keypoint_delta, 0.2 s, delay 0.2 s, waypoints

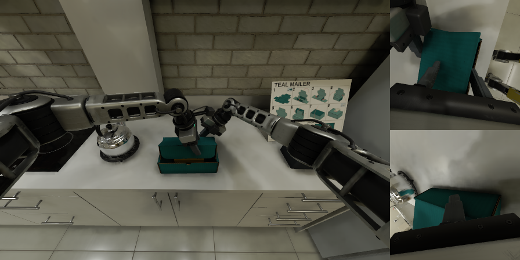R 23 443 449, -61 79 -4, 79 61 1, 0. L 9 377 343, 30 95 11, 1 11 -99, 62. Base. Head 0 41. Camera 1325, 0 66 75, 100 0 0

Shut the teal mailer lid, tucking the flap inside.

R504501501499498500498498500 L501517483501503486500492528 B500500499 E498500
